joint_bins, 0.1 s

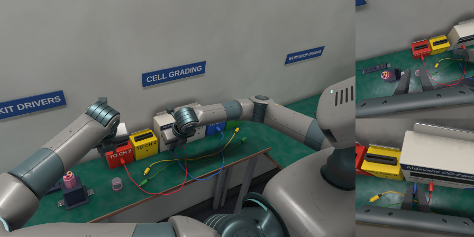R joints 77 5 -82 98 -128 98 88, 629 95 50, 43 0 -90, 0 -100 0, 13. L joints 125 72 -112 128 -96 74 51, 557 375 210, 47 -5 -88, -10 -99 0, 29. Torso joints 678. Camera -83 455 820, 70 -38 -61, -46 -89 3

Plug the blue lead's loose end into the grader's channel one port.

128 128 128 126 128 127 127 0 128 128 128 128 128 128 128 57 128
